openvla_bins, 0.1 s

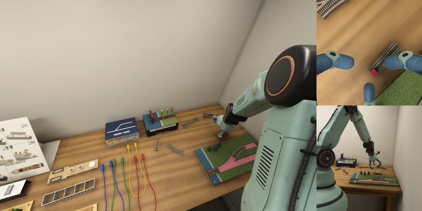R 387 136 752, 18 42 89, 55 71 -45, 48, tips 0 -32 133, 27 16 133, -27 16 133. Base. Camera 682, 0 -73 -68

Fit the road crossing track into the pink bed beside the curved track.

114 119 137 131 125 130 86 128 128 128 128 128 128 128 128 128 128 128 128
